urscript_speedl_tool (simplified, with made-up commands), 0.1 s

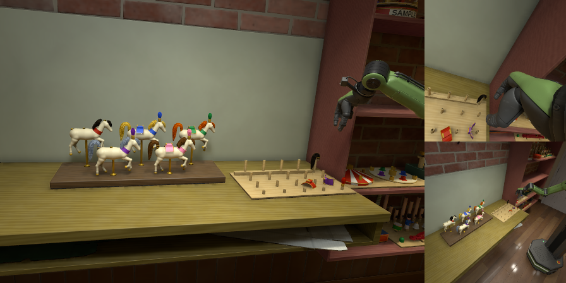R 458 176 1046, -12 98 12, 10 -11 99, 24, tips 15 20 124, 15 74 125, 6 44 74, -10 40 66. Base. Camera 412, 2 25 97, 100 -7 0

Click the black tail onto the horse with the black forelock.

speedl(in_tool([0.006, 0.116, 0.100, 0.04, -0.39, -0.32]), a=5)
rq_move(190)
set_thumb([0.000, 0.000, 0.000])
set_index([0.000, 0.000, 0.000])
set_middle([0.000, 0.000, 0.000])
set_ring([0.000, 0.000, 0.000])
set_base([0.000, 0.000, 0.00])
